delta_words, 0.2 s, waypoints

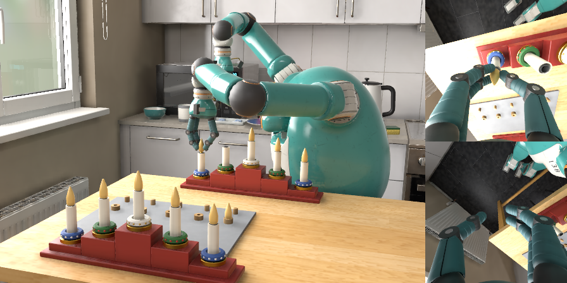R 38 217 1851, 1 100 1, 55 0 -84, 34, tips 0 -26 146, 12 24 146, -12 25 147. L -28 334 1577, -1 100 0, 83 1 -56, 7, tips 0 13 145, 12 -10 147, -12 -12 146. Base. Camera 467, 0 20 98, 100 -1 0

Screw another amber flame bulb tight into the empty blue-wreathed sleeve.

R right 0t500501500i500500500m500500500 L down 1 ccw 1 close 7t500496499i500503499m500503499 B500500500
